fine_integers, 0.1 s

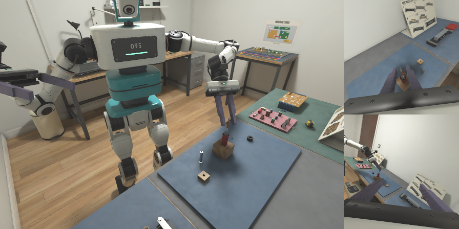R 380 -324 355, 68 72 -15, 73 -64 22, 128. L 549 217 173, 70 -24 -68, -32 -95 0, 32. Base. Camera 950 -226 560, -76 38 -53, 45 89 -1
37994,-32371,35494,-18430,-10590,-17566,12800,54893,21719,17327,27266,-4525,11967,3215,0,0,0

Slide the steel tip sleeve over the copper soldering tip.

37997,-32369,35498,-18432,-10595,-17566,12800,54556,21818,17328,27279,-4529,11953,3215,2,3,-2
